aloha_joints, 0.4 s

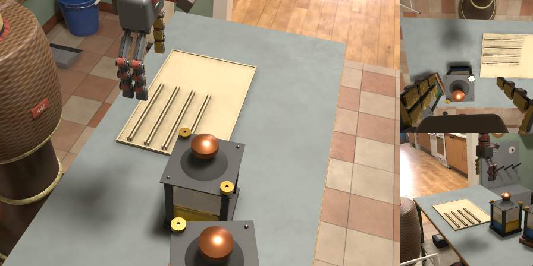R joints 3 8 23 92 0 56 162, 591 -30 354, 1 0 -100, -25 97 0, 132. Torso joints 326. Base. Camera 977 -569 881, -31 62 -72, 88 47 2
[0.057, 0.148, 0.399, 1.609, 0.005, 0.970, 2.833, 1.00, 0.326, 0.000, 0.000, 0.000]

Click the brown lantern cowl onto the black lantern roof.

done
